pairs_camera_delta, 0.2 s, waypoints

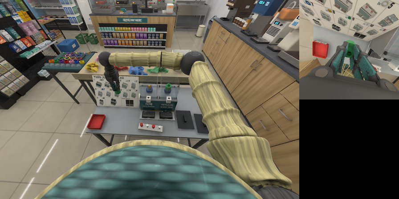R -258 -93 771, -1 63 78, 100 4 -3, 17. Base. Head 1 50. Camera 815, 0 -64 -77

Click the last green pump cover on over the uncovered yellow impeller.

position x=+42 y=-29 z=-19 rotation rx=-0.2 ry=+0.2 rz=-0.2 grip=-7 | base forward=+0 left=+0 turn_left=+0.0
